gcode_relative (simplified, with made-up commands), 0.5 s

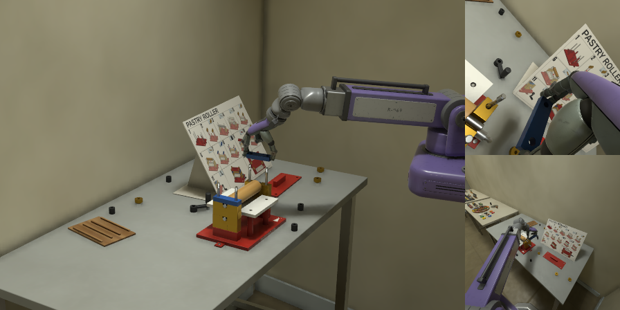R 618 193 1056, -6 -13 -99, 98 -17 -3, 79, tips 15 1 122, 24 96 121, 6 95 123, -8 28 65, -16 31 56. Base. Camera -39 2283 1800, 32 -89 -32, -94 -34 1

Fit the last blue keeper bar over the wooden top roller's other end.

G91 G1 X-15.9 Y57.8 Z6.4 A0.9 B-2.1 C-0.4 S64.3
